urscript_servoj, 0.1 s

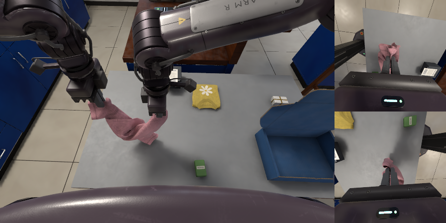R joints 117 7 -110 105 -67 21 97, 402 27 263, 0 0 -100, -100 0 0, 3. L joints 135 47 -124 123 -75 25 70, 406 203 320, 0 0 -100, 100 0 0, 3. Torso joints 829. Base. Head 0 57. Camera 126 2 706, 54 0 -84, 0 -100 0
servoj([2.0388, 0.1290, -1.9260, 1.8247, -1.1738, 0.3717, 1.6873]) # right
rq_move(249) # right
servoj([2.3595, 0.8217, -2.1606, 2.1444, -1.3151, 0.4387, 1.2224]) # left
rq_move(247) # left
set_torso([0.829])
set_base([0.000, 0.000, 0.0000])
set_head([-0.0014, 0.9996])

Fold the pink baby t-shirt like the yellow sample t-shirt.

servoj([2.0072, 0.1239, -1.9543, 1.8197, -1.1535, 0.3376, 1.6832]) # right
rq_move(193) # right
servoj([2.4206, 0.7807, -2.1631, 2.1160, -1.3182, 0.5126, 1.2229]) # left
rq_move(251) # left
